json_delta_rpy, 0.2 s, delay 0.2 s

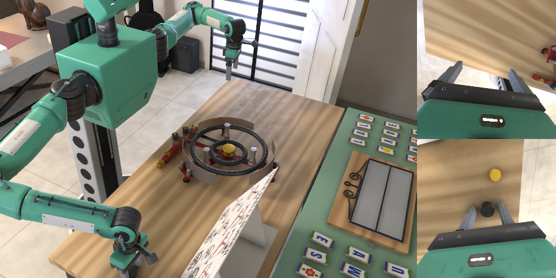R 500 -512 16, -1 -1 -100, 1 -100 1, 52. L 343 456 173, 0 0 -100, 18 -98 0, 110. Base. Camera 968 -973 1006, -36 70 -62, 88 48 3

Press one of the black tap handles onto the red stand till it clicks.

{"right": {"grip": 0.15}}
